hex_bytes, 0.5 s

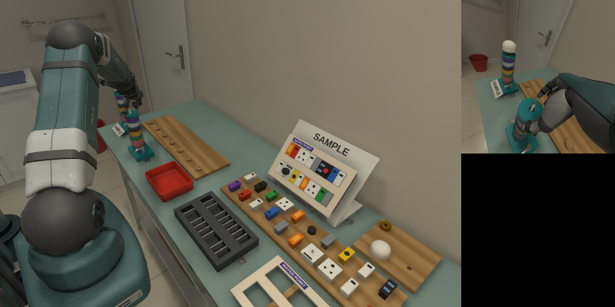R -413 507 1024, -37 92 13, 32 0 95, 41, tips 15 8 125, 15 85 125, 7 43 74. Base. Camera 718, -1 58 81, 100 1 0

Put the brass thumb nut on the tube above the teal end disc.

3A874D59B79078E8F3B2F80C8698007FF792800800800800800800800
